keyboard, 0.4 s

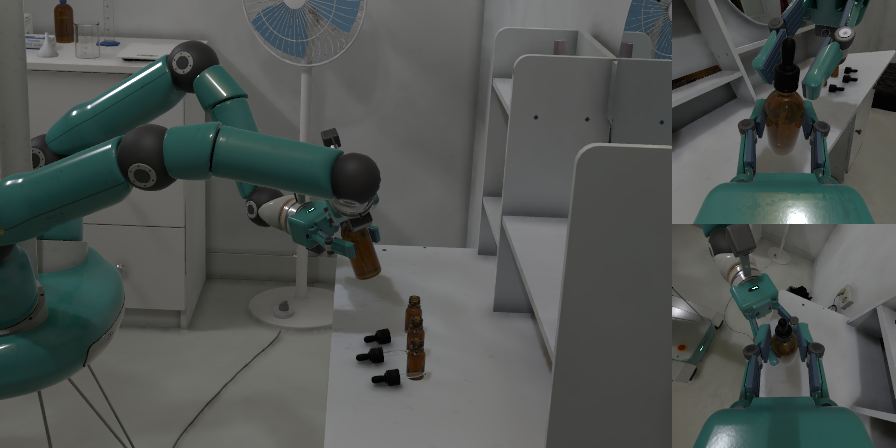R 38 551 1672, -1 49 87, 92 -34 20, 34. L 59 602 1678, 68 -1 -73, -70 28 -66, 43. Camera 685, 1 32 95, 100 -3 0

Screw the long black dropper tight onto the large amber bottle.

R> a1 r3 w2 k15 e3 l4 L> x10
